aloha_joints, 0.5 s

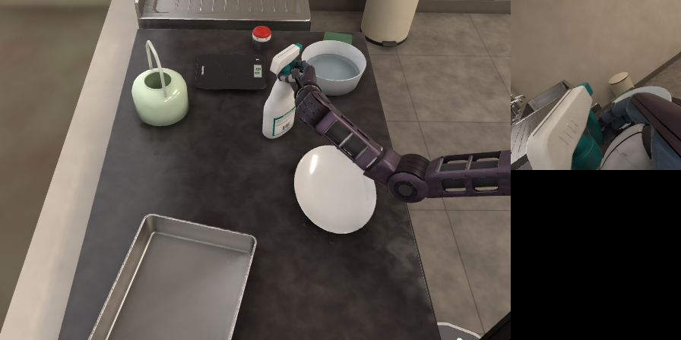R joints 48 17 25 65 115 64 -51, 568 -584 212, 66 -67 -34, -71 -71 1, 45, tips 14 14 105, 17 74 105, 3 69 104, -11 70 103, -23 72 92. Torso joints 727. Camera 672 376 996, -2 -63 -78, -100 1 2
[0.834, 0.295, 0.436, 1.139, 1.999, 1.119, -0.884, 0.55, 0.014, 0.014, 0.105, 0.017, 0.074, 0.105, 0.003, 0.069, 0.104, -0.011, 0.070, 0.103, -0.023, 0.072, 0.092, 0.727]

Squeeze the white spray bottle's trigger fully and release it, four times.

[0.833, 0.295, 0.437, 1.143, 1.998, 1.120, -0.885, 0.34, 0.014, 0.029, 0.101, 0.017, 0.059, 0.104, 0.003, 0.061, 0.104, -0.011, 0.063, 0.103, -0.023, 0.064, 0.092, 0.727]
